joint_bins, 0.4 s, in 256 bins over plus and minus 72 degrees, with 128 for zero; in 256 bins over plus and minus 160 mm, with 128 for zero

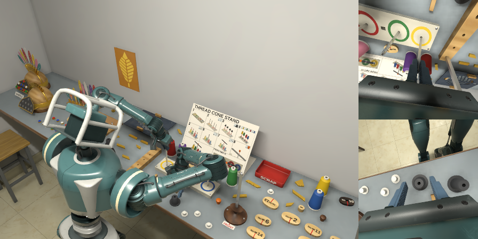R joints 106 41 -127 112 -63 74 -122, 325 -187 75, -43 1 -90, 3 100 -1, 55. L joints 115 8 -118 95 -88 62 -95, 495 -8 154, 35 0 -94, 1 100 0, 7. Torso joints 410. Base. Camera -440 -798 1204, 65 49 -58, 59 -81 -2

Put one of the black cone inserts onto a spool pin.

128 128 128 128 128 128 128 128 126 127 126 128 126 126 130 0 128 128 128 128
